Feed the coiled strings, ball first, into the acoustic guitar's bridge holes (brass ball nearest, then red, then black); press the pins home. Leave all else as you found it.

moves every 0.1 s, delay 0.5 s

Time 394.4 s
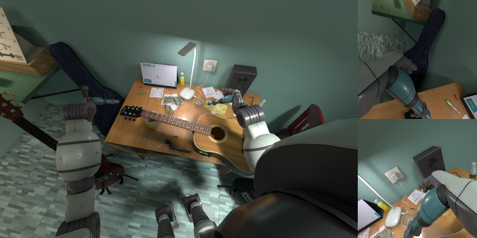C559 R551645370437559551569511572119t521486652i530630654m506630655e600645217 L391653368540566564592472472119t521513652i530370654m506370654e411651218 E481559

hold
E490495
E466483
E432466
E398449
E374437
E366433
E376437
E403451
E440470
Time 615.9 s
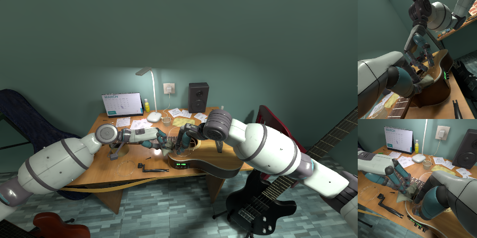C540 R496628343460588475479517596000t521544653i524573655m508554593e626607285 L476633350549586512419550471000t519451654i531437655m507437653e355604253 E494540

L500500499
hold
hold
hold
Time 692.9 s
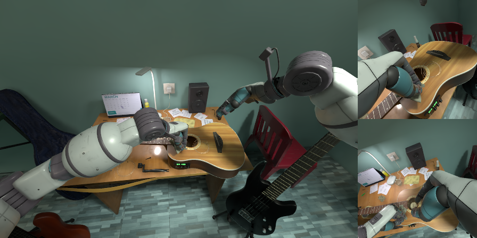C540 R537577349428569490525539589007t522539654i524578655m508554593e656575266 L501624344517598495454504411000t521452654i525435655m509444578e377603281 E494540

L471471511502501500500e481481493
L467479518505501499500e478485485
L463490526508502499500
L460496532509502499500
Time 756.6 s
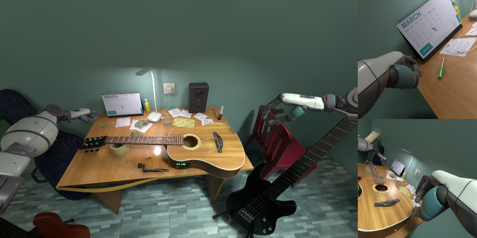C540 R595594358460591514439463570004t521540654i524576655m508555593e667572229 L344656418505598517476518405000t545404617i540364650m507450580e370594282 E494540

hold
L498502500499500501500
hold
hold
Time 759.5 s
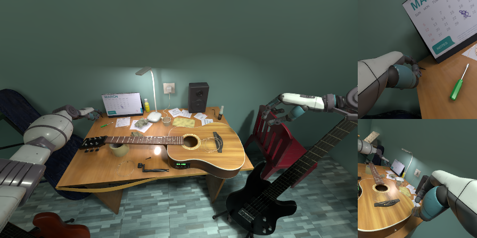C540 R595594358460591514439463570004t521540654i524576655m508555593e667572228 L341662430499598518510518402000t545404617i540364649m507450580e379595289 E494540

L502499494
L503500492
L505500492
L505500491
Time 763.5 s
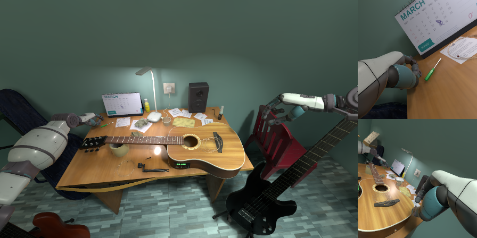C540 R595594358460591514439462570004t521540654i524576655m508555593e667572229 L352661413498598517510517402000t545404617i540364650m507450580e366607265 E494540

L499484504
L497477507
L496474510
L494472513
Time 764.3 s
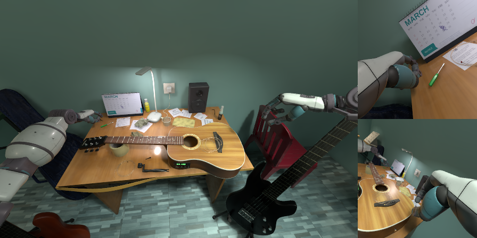C540 R595594358460591514439463570004t521540654i524576655m508555593e667572228 L351656414498599517510517402000t545404617i540364650m507450580e365605267 E494540

hold
Lt500502503i499500500
Lt498518518i494501501m500500502
Lt491554536i489503502m501499506
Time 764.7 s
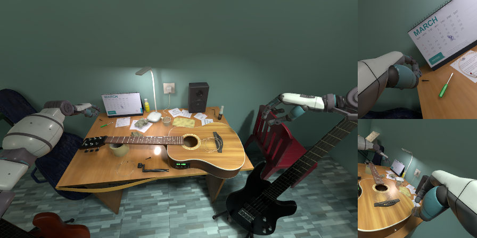C540 R595594358460591514439463570004t521540654i524576655m508555593e667572228 L349646419498599517510517402000t545404617i540364650m507450580e365600272 E494540

Lt484586535i488505503m501499507
Lt484582520i488506502m501497509
Lt484561501i491504501m500496508
Lt490533494m500497505
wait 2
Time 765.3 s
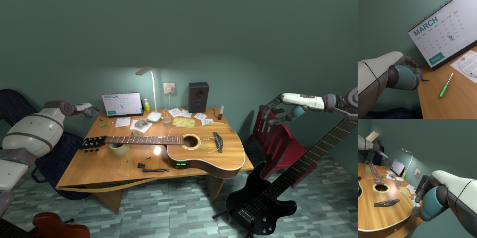C540 R595594358460591514439463570004t521540654i524576655m508555593e667572228 L349646419498599517510517402000t543422635i535365651m508450583e365600272 E494540

L500500502t500494501i500504501
L500501504t500489501i500507502
L500502505499501500500t500486501i500509502
L499503504t500488500i500510501
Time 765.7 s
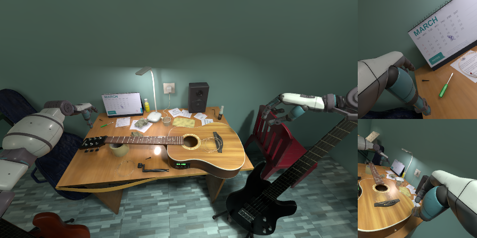C540 R595594358460591514439463570004t521540654i524576655m508555593e667572228 L349646419498599517510517402079t523507654i522370653m508446592e366600272 E494540

L499502504499501500500t500489500i500511500
L499502504t500489500i500510500
L500501505499501500500t500490497i500510500
L499502504t501489491i500510497
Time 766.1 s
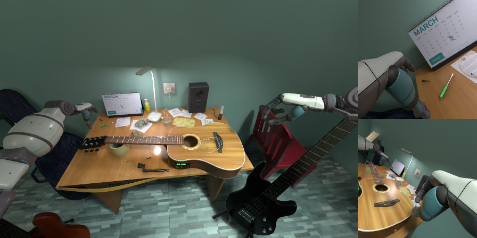C540 R595594358460591514439463570004t521540654i524576655m508555593e667572228 L349646420498599517510517402077t522507653i521374654m508446593e366600273 E494540

L499502504499501500500t502489483i500511491
L500502504t502491483i501510486
L500501505499501500500t502493488i503509483
L500502505t501493495i503509489
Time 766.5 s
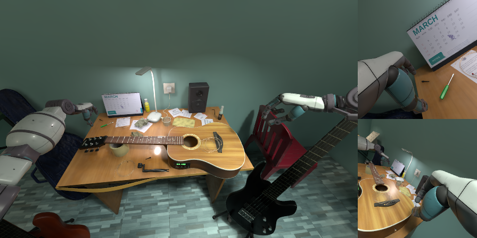C540 R595594358460591514439463570004t521540654i524576655m508555593e667572228 L349647421499599516509516402058t522495653i522386655m508446593e368599275 E494540

L499502505t500491499i502509495
L499503504499501501500t499489500i501510499
L499501504t500494500
L500501504499501500500i501505500
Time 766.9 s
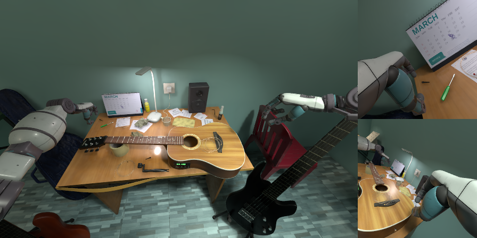C540 R595594358460591514439463570004t521540654i524576655m508555593e667572228 L348648423499599514507514401034t524478638i522402646m508446593e369598278 E494540

L500502504t500502500i500504500
L500502505499501500500t500501500
L499502505t500499500i500502500
L499501505499501500500t500496500
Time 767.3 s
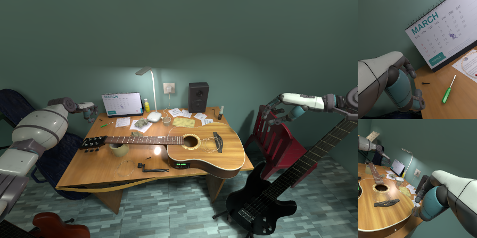C540 R595594358460591514439463570004t521540654i524576655m508555593e667572228 L348648425499599513506513401018t524469634i525414636m508446593e371596281 E494540

L499502504t500498499i500503499
L500502504t500499500i500501500
L499502504499501500500
L499501505t500496499i500503499m500500498
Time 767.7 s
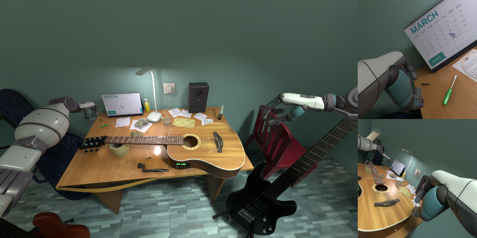C540 R595594358460591514439463570004t521540654i524576655m508555593e667572228 L348649427499599512505512401013t524467634i526420635m508446593e373595284 E494540

L499501505t500499500i500499500m500500501
L500503504499500500500m500500501
L500502504499501500500
L500501504
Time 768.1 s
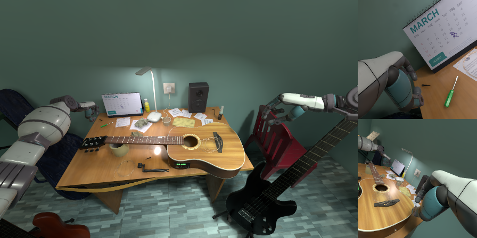C540 R595594358460591514439463570004t521540654i524576655m508555593e667572228 L348650428500599511504511401010t524464633i526422635m508446593e375593287 E494540

L499502504499501501500
L500501505
L500501503
hold
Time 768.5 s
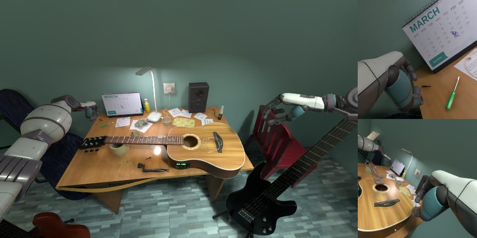C540 R595594358460591514439463570004t521540654i524576655m508555593e667572228 L348651430500599510503510401008t524462633i526422635m508446593e378590291 E494540

L499500500500500500500
hold
hold
hold
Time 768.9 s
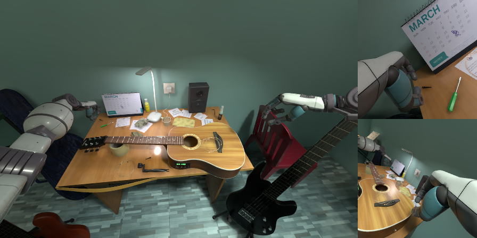C540 R595594358460591514439463570004t521540654i524576655m508555593e667572228 L347651432500600509502509400009t524463633i526421635m508446593e381587295 E494540

L502510500
L503519501
L504525501
L504521502
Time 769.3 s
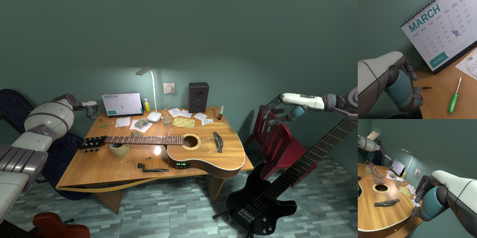C540 R595594358460591514439463570004t521540654i524576655m508555593e667572228 L347651432500600509502509400009t524463633i526421635m508446593e381587295 E494540

L502517500
L501512500
hold
hold
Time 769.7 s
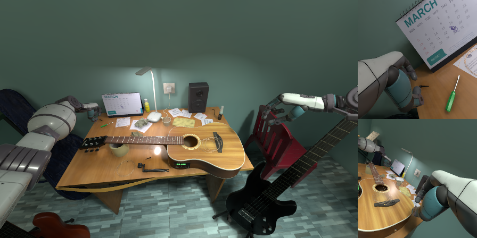C540 R595594358460591514439463570004t521540654i524576655m508555593e667572229 L348656432500600509502509400009t524463633i526421635m508446593e383587296 E494540

hold
L500500500
L500495500t501501502
L499494500
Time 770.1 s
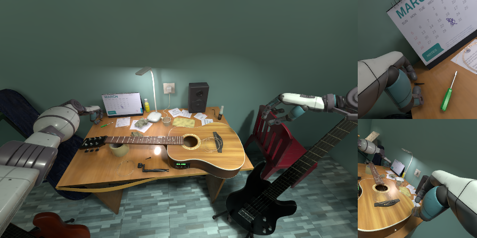C540 R595594358460591514439462570004t521540654i524576655m508555593e667572229 L349661433500600509502509400009t524462632i526421635m508446593e386587299 E494540

L500495500t500500501
L500500499
L501503500t500499499
L500506500
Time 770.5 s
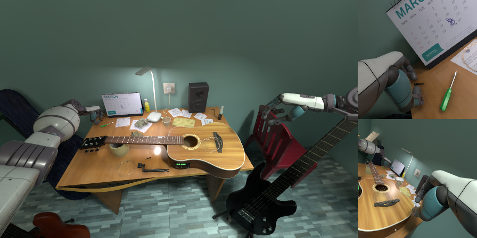C540 R595594358460591514439462570004t521540654i524576655m508555593e667572229 L349661433500600508502508400009t524462632i526421635m508446593e386587299 E494540

L500506500
L500504500
hold
hold
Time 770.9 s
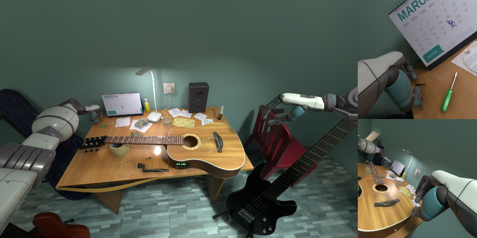C540 R595594358460591514439462570004t521540654i524576655m508555593e667572229 L349660432500600509502509400009t524463634i526421635m508446593e385588298 E494540

Lt500501501
Lt499502502
Lt499499501i500503500
Lt500497501i501505500
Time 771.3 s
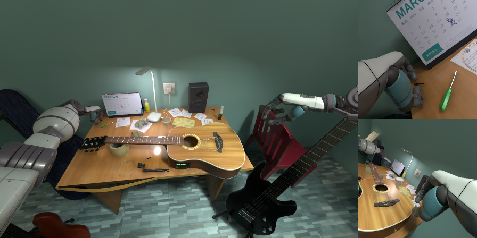C540 R595594358460591514439462570004t521540654i524576655m508555593e667572229 L349661432500600509502509400008t524462632i526421635m508446593e386588299 E494540

Lt500496500
Li500505500
Lt500498500i500505500
Lt500498501i500505500
Lt500498501i501505500
Lt500497501i501505500
Lt500497501i501505500
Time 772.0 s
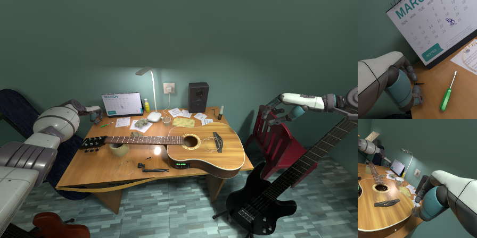C540 R595594358460591514439462570004t521540654i524576655m508555593e667572229 L349661432500600509502509400004t524460633i527425635m508446593e386587299 E494540

Lt500496500i500503500
Lt500501500i499500500
Lt500499499i500502498m500500499
Lt501498499i501503498m500501496
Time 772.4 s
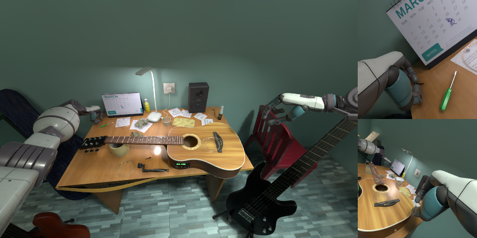C540 R595594358460591514439462570004t521540654i524576655m508555593e667572229 L349661432500600509502509400000t524457633i527430635m508446593e386587299 E494540

hold
Lm500500496
L500502500m500500496
hold
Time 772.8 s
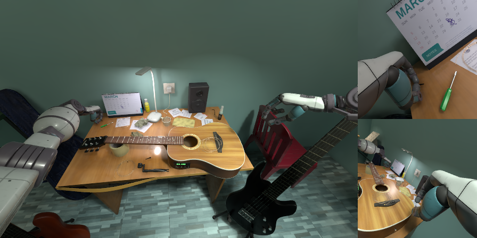C540 R595594358460591514439462570004t521540654i524576655m508555593e667572229 L349661433500600509502509400000t524455633i528434636m508446593e386588299 E494540

Lm500500496
hold
Lm500500496
L500499500
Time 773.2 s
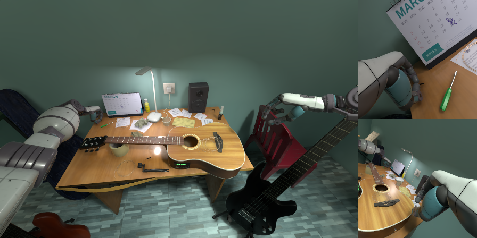C540 R595594358460591514439462570004t521540654i524576655m508555593e667572229 L349661433500600509502509400000t524455632i528434635m508446589e386587299 E494540

L500496499m500499497
L500490499
L500485499t500499500i500502499m500499500
L500476500m500500502
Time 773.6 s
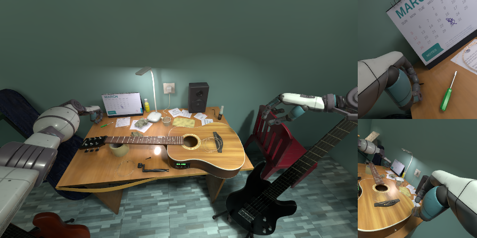C540 R595594358460591514439462570004t521540654i524576655m508555593e667572229 L349661433500600509502509400000t524455632i528434635m509446585e386587299 E494540

L500472500m500500503e486495493
L500479500
L500492499
L501500500
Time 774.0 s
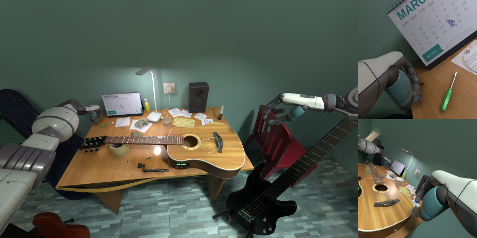C540 R595594358460591514439463570004t521540654i524576655m508555593e667572228 L349659432500600509502509400000t524455633i528434635m509445581e385589297 E494540

hold
hold
L500482500
L500463500
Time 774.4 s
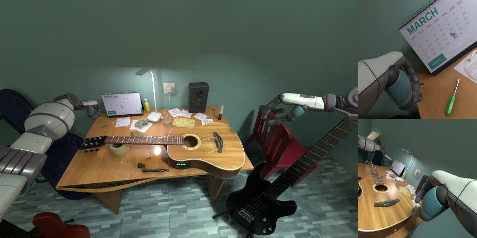C540 R595594358460591514439462570004t521540654i524576655m508555593e667572228 L349650432499600509502509400000t524455633i528434635m509445584e380588294 E494540

L500450499
L502455496
L511464489
L521476480
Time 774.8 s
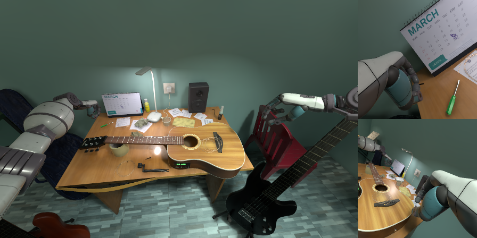C540 R595594358460591514439463570004t521540654i524576655m508555593e667572228 L349650432500600509502509400000t524455633i528434635m509445584e380587294 E494540

L532489468i501503499m500500501
L537496461500501499500t500498499
L541500458i501504498m500500499e476520459
L542500459t500497499i500504498m500500498
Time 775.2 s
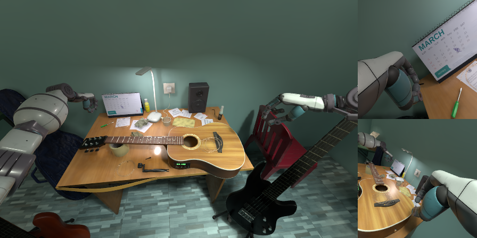C540 R595594358460591514439462570004t521540654i524576655m508555593e667572229 L349634432499600509502509400000t524455633i528434635m509445584e375585292 E494540

L543500460499501499500m500500497
L544501462
L546501465498502499500m500500498
L548501468
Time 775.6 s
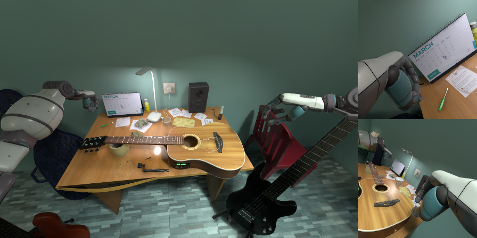C540 R595594358460591514439462570004t521540654i524576655m508555593e667572228 L361627421499600509502509400000t524455633i528434636m509445585e365592278 E494540

L550501471
L552501473
L554501476499501499500e504510497
L555501478e507510501
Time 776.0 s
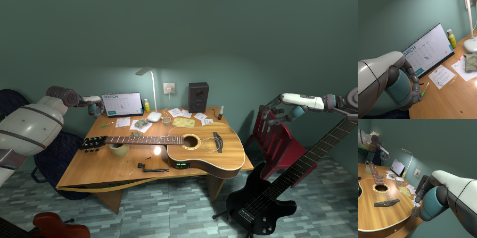C540 R595594358460591514439462570004t521540654i524576655m508555593e667572228 L378627405499600510501510400000t524455633i528434636m509445582e358599263 E494540

L555500479
L556500479
L555502479
L555501479499501500500
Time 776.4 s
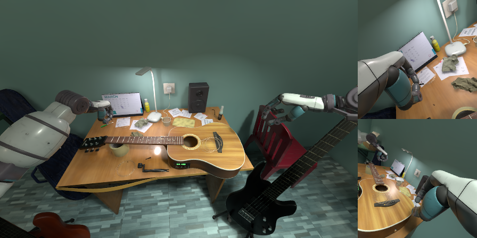C540 R595594358460591514439462570004t521540654i524576655m508555593e667572228 L397627393499600509500509400000t524455633i528434636m509445581e358603258 E494540

L555500479
L555500479e520512513
L555500479
L555500479500501500500
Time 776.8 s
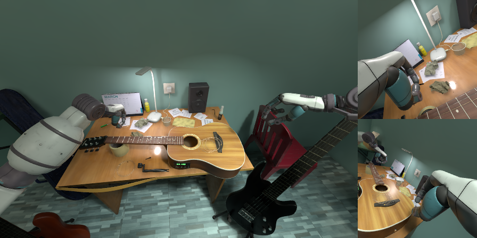C540 R595594358460591514439463570004t521540654i524576655m508555593e667572228 L419626384500600509500509400000t524455633i528434636m509445581e362608259 E494540

L555500479
L555501479
L555500479499501500500e531512517
L555500479e532511518
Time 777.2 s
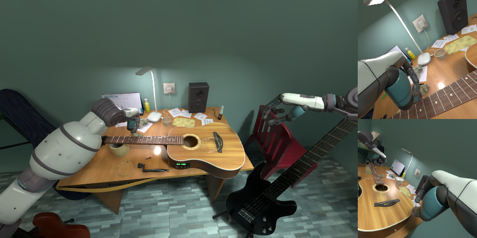C540 R595594358460591514439463570004t521540654i524576655m508555593e667572228 L439627376500600509499509400000t524455633i528434636m509445581e369614263 E494540

L555499480e535511518
L555501479e538512516
L555500479e540511516
L555500479500501500500e541510515
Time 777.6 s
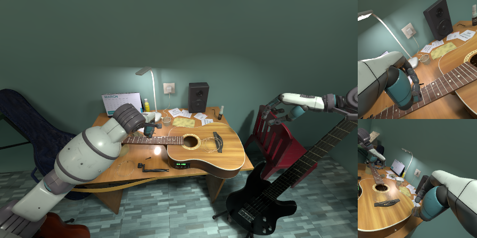C540 R595594358460591514439463570004t521540654i524576655m508555593e667572228 L461627368500600509498509400000t524455633i528434636m509445581e380620268 E494540

L555500479e543510514
L555500479e544508513
L555501478499501500500e545507512
L555500479e546505512
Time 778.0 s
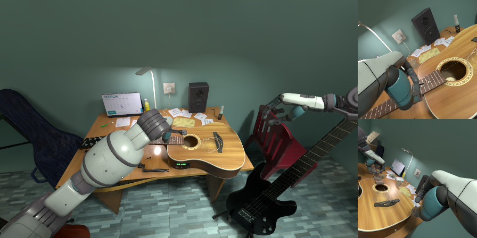C540 R595594358460591514439463570004t521540654i524576655m508555593e667572228 L485627358500600509498509400000t524455633i528434636m509445581e395624275 E494540

L555500482e547503511
L555500486e548502510
L554500492e548499510
L555500498e548496510
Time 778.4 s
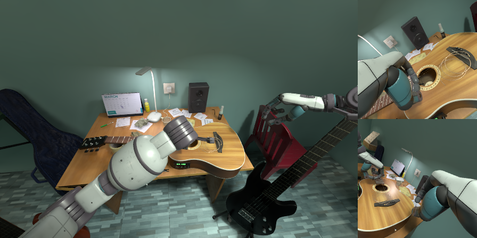C540 R595594358460591514439463570004t521540654i524576655m508555593e667572228 L508627350500600509497509400000t524455633i528434636m509445581e412628281 E494540

L555499505500501500500e546490513
L555500510e536476524
L552502514500501499500e525462535
L546503515501501499500e517455537
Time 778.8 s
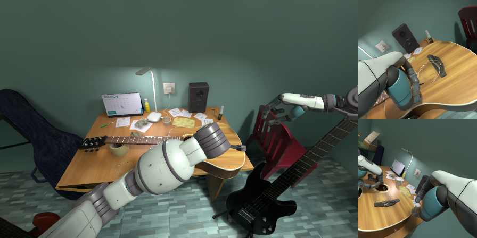C540 R595594358460591514439463570004t521540654i524576655m508555593e667572229 L530627343500600508496508400000t524455633i528434636m509445581e431630286 E494540

L532511511e508465527
L519518506e500477517
L506525503e491487510
L500525502e488490508
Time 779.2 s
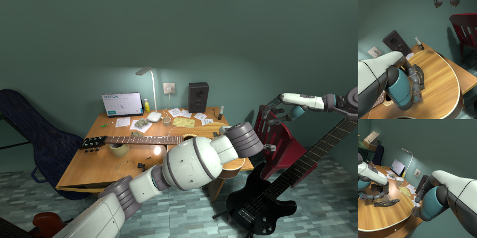C540 R595594358460591514439463570004t521540654i524576655m508555593e667572229 L552627344499600508495508400000t524455633i528434636m509445581e449625292 E494540

L498517501e490494505
L499508500e495498502
hold
Lt500499500i501503498m500500501
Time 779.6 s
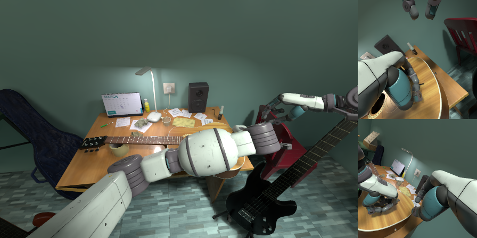C540 R595594358460591514439463570004t521540654i524576655m508555593e667572228 L566631348499600509495509401000t524455633i528434636m509445581e454610304 E494540

Lm500500503
L500501500
L500504500m500500503e498495503
L500506500e496491505
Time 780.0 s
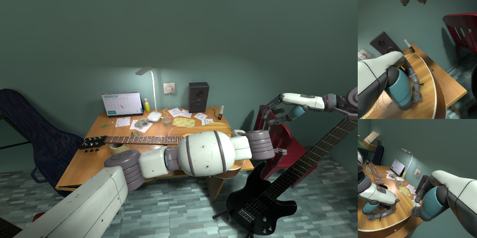C540 R595594358460591514439463570004t521540654i524576655m508555593e667572228 L566638349500600509495509401000t524455633i528435636m509445581e452607306 E494540

L500507501e496490506
L500506500e497493504
hold
L500504500499500500500
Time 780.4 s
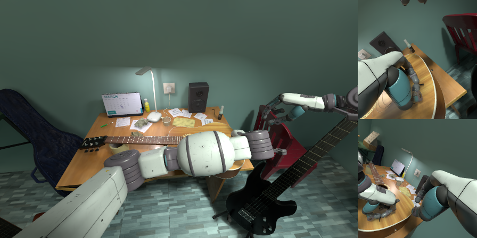C540 R595594358460591514439463570004t521540654i524576655m508555593e667572228 L566638349500600509495509401000t524455633i528435636m509445583e451607306 E494540

hold
Lt500498500
hold
Lt500499500i500501500
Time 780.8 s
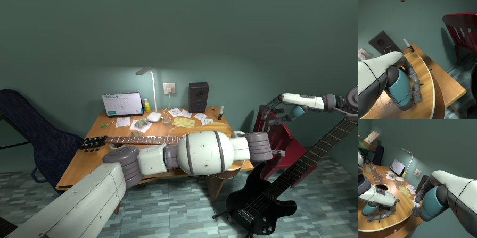C540 R595594358460591514439463570004t521540654i524576655m508555593e667572229 L566640349500600509495509401000t524455633i528435635m509445585e450604308 E494540

Lt500501500i500499500
hold
Lt500502500i500499500
Li500498501
Lt500505501i499496501
